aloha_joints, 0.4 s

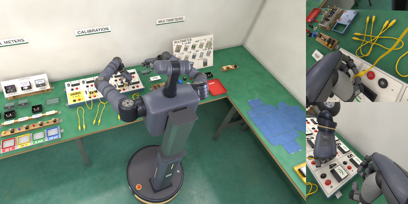R joints 51 38 -48 102 62 -65 28, 572 -88 180, -8 33 -94, 90 43 7, 13, tips 17 27 107, 18 67 108, 6 44 75, -10 40 66, -21 39 59. L joints 76 18 -90 55 110 -82 -86, 565 93 71, 0 20 -98, 53 83 17, 1, tips 19 -34 107, 19 -56 109, 7 -44 63, -10 -42 56, -22 -42 51. Torso joints 719. Base. Camera -568 426 1343, 55 -30 -78, -38 -92 8
[1.329, 0.307, -1.578, 0.962, 1.911, -1.433, -1.509, 0.01, 0.019, -0.034, 0.107, 0.019, -0.056, 0.109, 0.007, -0.044, 0.063, -0.010, -0.042, 0.056, -0.022, -0.042, 0.051, 0.884, 0.658, -0.833, 1.778, 1.075, -1.126, 0.495, 0.14, 0.017, 0.027, 0.107, 0.018, 0.067, 0.108, 0.006, 0.044, 0.075, -0.010, 0.040, 0.066, -0.021, 0.039, 0.059, 0.719, 0.000, 0.000, 0.000]

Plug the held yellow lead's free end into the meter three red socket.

[1.364, 0.438, -1.496, 1.093, 1.986, -1.429, -1.239, 0.00, 0.021, -0.056, 0.092, 0.024, -0.035, 0.092, 0.007, -0.044, 0.063, -0.010, -0.043, 0.056, -0.021, -0.042, 0.051, 0.884, 0.659, -0.833, 1.778, 1.075, -1.126, 0.495, 0.14, 0.017, 0.027, 0.107, 0.018, 0.067, 0.108, 0.006, 0.044, 0.075, -0.010, 0.040, 0.066, -0.021, 0.039, 0.059, 0.719, 0.000, 0.000, 0.000]
